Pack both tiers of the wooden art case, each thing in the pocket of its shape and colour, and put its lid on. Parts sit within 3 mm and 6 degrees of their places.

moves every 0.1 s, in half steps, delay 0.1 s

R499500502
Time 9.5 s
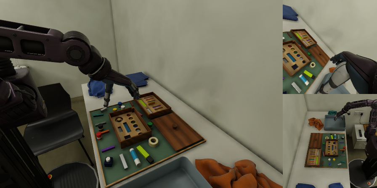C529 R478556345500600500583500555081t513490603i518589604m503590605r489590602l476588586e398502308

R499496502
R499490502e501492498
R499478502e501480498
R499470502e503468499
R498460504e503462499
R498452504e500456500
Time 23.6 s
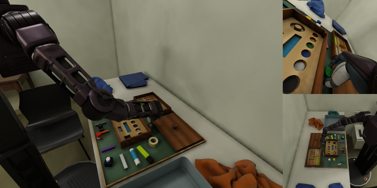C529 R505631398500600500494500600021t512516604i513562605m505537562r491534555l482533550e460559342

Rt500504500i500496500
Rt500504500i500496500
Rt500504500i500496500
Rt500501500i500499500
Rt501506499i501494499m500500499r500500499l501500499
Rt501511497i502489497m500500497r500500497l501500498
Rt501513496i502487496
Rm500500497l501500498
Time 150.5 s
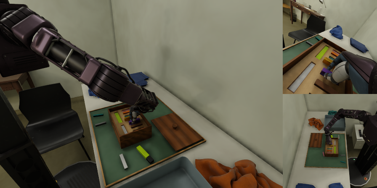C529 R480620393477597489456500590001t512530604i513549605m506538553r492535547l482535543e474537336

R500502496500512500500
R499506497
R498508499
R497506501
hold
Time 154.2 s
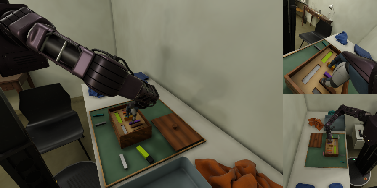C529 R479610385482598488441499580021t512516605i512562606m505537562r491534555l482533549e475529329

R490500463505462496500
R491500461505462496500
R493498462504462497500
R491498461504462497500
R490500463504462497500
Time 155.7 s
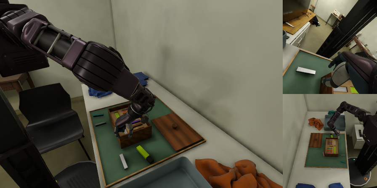C529 R475611354500600495401500490021t512516605i512562606m505537562r491534555l482533549e473521322

R493556462504464500500e499528511
R493576465504466500500e499542520
R495580470504470500500
R495566479504476502500
R496542487502484501500
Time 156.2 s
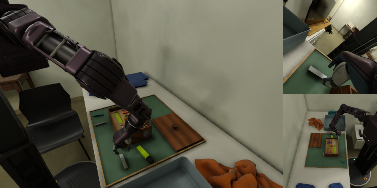C529 R474627345500600500408500462021t512516605i512562606m505537562r491534555l482533549e472531326

R498518495
hold
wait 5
R499498502
hold
hold
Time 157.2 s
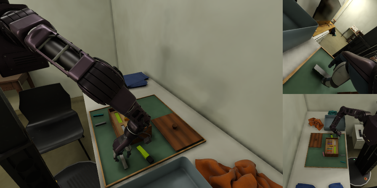C529 R473631344500600501410500457021t512516605i512562606m505537562r491534555l482533549e472533327

hold
R500512500498500499500t500507500i500493500
R502524501
R500524500i500492500
R500516500t501506500i501492500
Ri501492500
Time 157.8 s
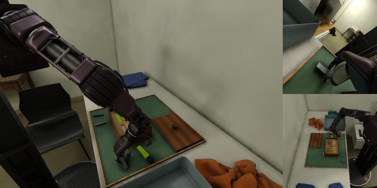C529 R474635344500600500410500457011t512522605i512555606m505536562r491534555l482533549e471536328

R499502502t500505500i501492500
Rt500502499i500496499
Rt500507498i501492497m500500499
Rt501512496i502488495m500500497r500500497l500500498
Rt502516495i503486494
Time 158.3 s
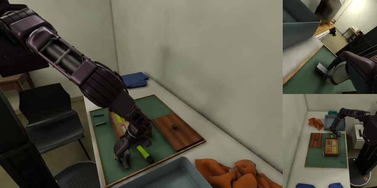C529 R474635344500600500410500457006t512525605i513549606m505537562r491534555l482533549e471537329

Rm500500497
Ri502486495m500500497r500500498l501501498
Rr500500498
R497492501m500500497r500500498l501501498
R499478502
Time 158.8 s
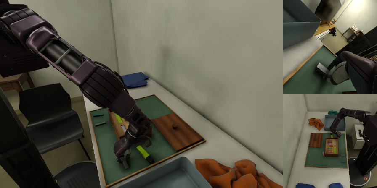C529 R474635344500600500410500457004t513526604i513549606m505537557r491534551l482534546e471537329

R499454502m500500498r500500498l500500498
R499426502m500500498r500500498
R498406508
R497398523m500500498r500501498l500501499
R495408549
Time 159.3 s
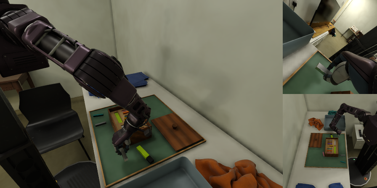C529 R474616346500600500410500457004t513526604i513549606m505537554r492534549l482535544e473523322

R493426578500500500500
R491454599e518512534
R491478613e528524560
R491498613e531528575
R493510600500498500500e526530575
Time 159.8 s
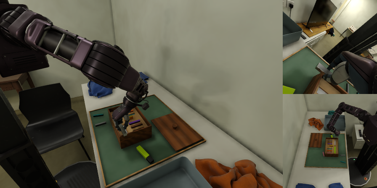C529 R472606369501600500410500457004t513526604i513549606m505537553r492535548l482535543e478524331

R493530573e518530566
R495554545e511530560
R496562521e506524548
R498552508e502520535
R499530502
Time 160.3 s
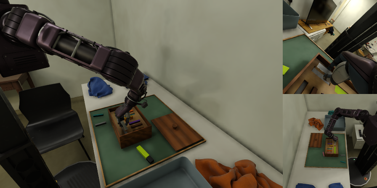C529 R471618380500600500410500456004t513526604i513549606m505537553r492535548l482535543e480530346

R497514501
hold
hold
R498498499
hold
R498500499500502500500
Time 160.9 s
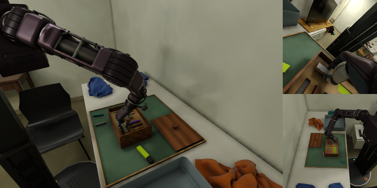C529 R471620380501600500410501456004t513526604i513549606m505537553r492535548l482535543e480531346

R497504501499502502500
R497506501
R497508501
R498506499
hold
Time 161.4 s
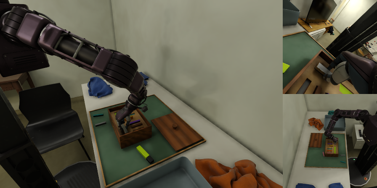C529 R471621380500600500410500457004t513526604i513549606m505537553r492535548l482535543e480532347

hold
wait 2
R499498502t501507498i501493498
Rt500499500i500499500
Rt500498500i500502500
R497498501t500496500i500504500
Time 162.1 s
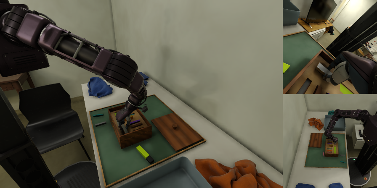C529 R471621380500600500410500457007t512524605i513550606m505537553r492535548l482535543e480532347

Rt500495500i499508499m500500502r500500502l500500501
Rt500496500m500498503r500499503l501498503
Rt501500500i499503500m500500506l500499503
R498492499t500502500m500500504r500499505l500498504
R498478499i500499500m500500503l500499503
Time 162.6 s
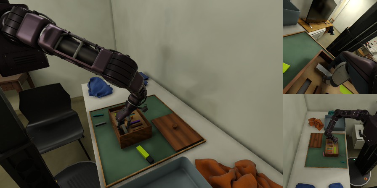C529 R471621380500600500410500457014t513520605i512558606m505536557r492534551l482534546e480532347

R497468501m500500502l500499503e507476490
R497470501m500500502r500500502e508474493
R499478502m500500502e506480497
Rm500500502
Rl501500501
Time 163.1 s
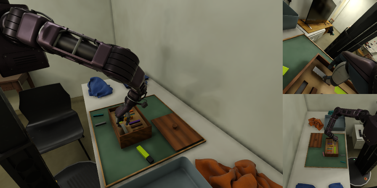C529 R471615380500600500410500457012t512522605i512557605m505536561r492533555l482533549e481527345

Rm500501501
Rm500501501
R500496500t500494500i500505500
R506486492498498499500t500491500i500509500
R517474480496496498500e506472492
R536470462491490495500i500504500e510458494
R553472446486486493500e512454499
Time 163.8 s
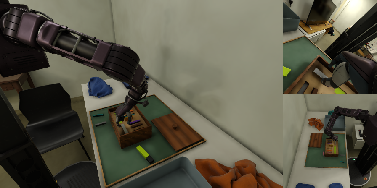C529 R473612378500600499410500456023t512515605i512565606m506537562r492533555l482533550e482525344

R567488433481482490500e510468507
R572506427480480487500e506486510
R569536428481480488500
R564560434483482489500
R547580450487486491500
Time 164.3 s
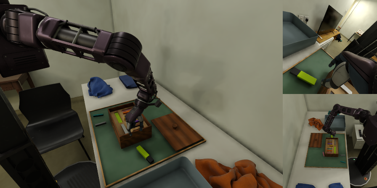C529 R491614360511598484418500442025t512513605i512565605m506537562r492533555l482533550e483522347

R530586468491490491500
R513572484496494495500
R503548495
R498522499
R497508501
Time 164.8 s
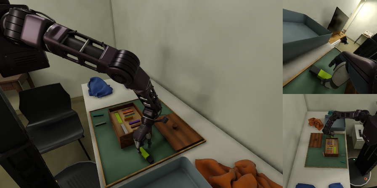C529 R497630354515597480422499437025t512513605i512565605m506537562r492533555l482533550e481534355

hold
hold
hold
R497510501501498498500t500506500i500494500
R496522503499496497500
R496524503t500506500i500494500
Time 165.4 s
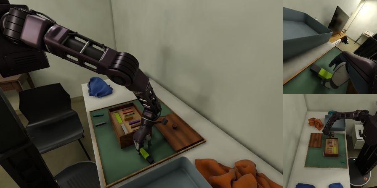C529 R497631354516597480422500437024t512514605i512564606m506537562r492533555l482533550e481534356

R497516501t500505500i500494500
R497506501t500504500i500494500
Rt500504500i500494500
Rt500505500i501494500
Rt500501500i500497500
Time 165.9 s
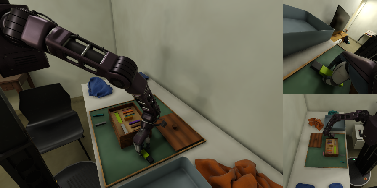C529 R497635354517597480423500436011t513522605i512555606m506537562r492533555l482533550e479538358

Rt500505499i501493498l500500499
Rt501510497i502489496m500500497r500500498l500500498
Rt501514496i502486495
Rr500500497l501500498
Rt501515496i502487496m500500497l501500498
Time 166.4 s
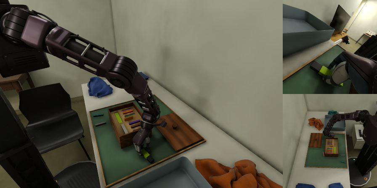C529 R497635354517596480423500436009t513523605i513552605m506537560r492533554l482533548e479538358

Rr500500498
Rm500500497r500500498l500500498
hold
Rm500500497r500500498l500500498
hold
Rt502515496m500500498r500500498l500501498
R497486501
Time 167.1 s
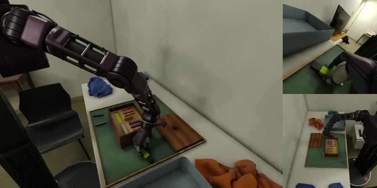C529 R497635354517596480423500436009t512523605i513553605m506537554r492533550l482533545e479538358

R497472501m500501498r500501499
R498446499
R497424501
R495408506i502486495r499501499l500501499
R488404514
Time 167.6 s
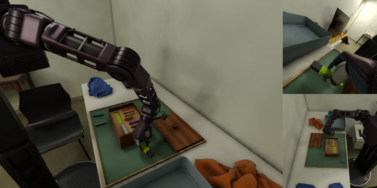C529 R497621354517596480423501436009t513523605i513553606m506538552r492534548l482534543e483526349

R477406531500504500500e509438471
R464414551500508500500e510440494
R449436571499510502500r500501499e513452523
R442462580499512502500e512476538
R438482585499512502500e511494553
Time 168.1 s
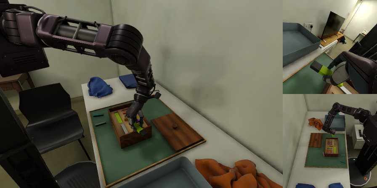C529 R489603365517597480420501440009t513523605i513553605m506538552r491535547l482535543e485514347

R436492588499512502500
R437498587499512502500
R435500586500512500500
R436502588502512501500
R437506587502512501500e495516570
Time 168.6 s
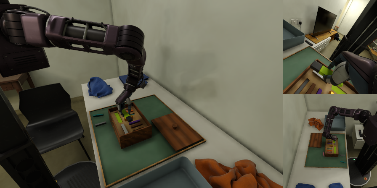C529 R473602387514596478415501448009t513523605i513553605m506538552r491535547l482535543e486515362

R439522581502512501500e490522576
R446542573500510500500e482540574
R457564556500508500500e476554564
R470574536502506501500e473556547
R484562518
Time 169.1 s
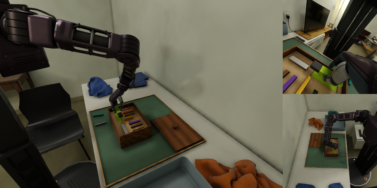C529 R459614405511596476410500456009t513523605i513553605m506538552r491535547l482535543e481527382

R493540505
R497518501
hold
hold
hold
R500500500
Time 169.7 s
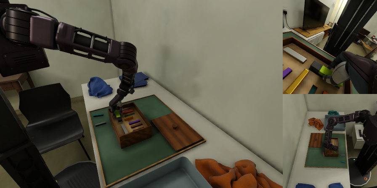C529 R458619406511597477410500457009t513523605i513553605m506538552r491535547l482535543e479531384

R501502503498496499500
R501504503
R499506502
R497506501
R497506501
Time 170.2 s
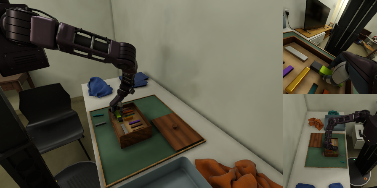C529 R459620407512596477411500455009t513523605i513553605m506538552r491535547l482535543e478531385

R498506499
hold
hold
hold
R497498501t501507498i501493498
Rt500499500i500499500
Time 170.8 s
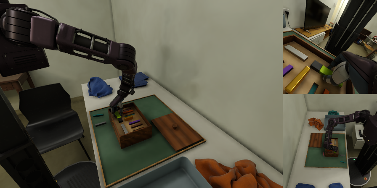C529 R459621406512597477411500455009t513523605i513553605m506538552r491535547l482535543e478532385

Rt500498500i500502500
Rt500496500i500504500
Rt500495500i500506500m500500502r500500501l500500501
Rt500497500i500505500m500499505r500499505l501498502
Rt500499500r500499504l500498504
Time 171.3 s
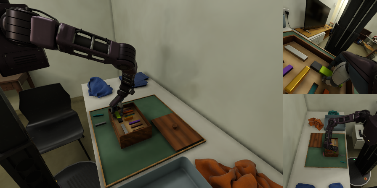C529 R459621407512597477411500455018t513518605i513559606m506537554r492535548l482534544e478532385

Rt500501500m500500505l500499503
Rm499500505r500500502l500500502
R496498498i500499500m499500505l500501503
Rm500500502r500500502
Rm500500501r500500502l500500501
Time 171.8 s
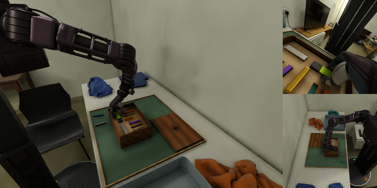C529 R459621406512597477411500455017t513519605i513560606m505537561r492534552l482533548e478532385

Rm500500501l500500501
Rr500500502
hold
R497490501
R499474502
R500462500
R500462500
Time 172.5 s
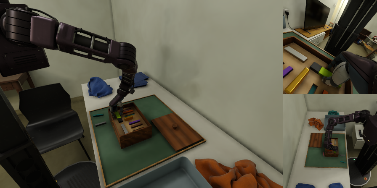C529 R459619406512596477411500455017t513519605i513560606m505537562r492534555l481534549e479531385

R498472499
hold
hold
hold
R487488507502502501500t500489500i500511500
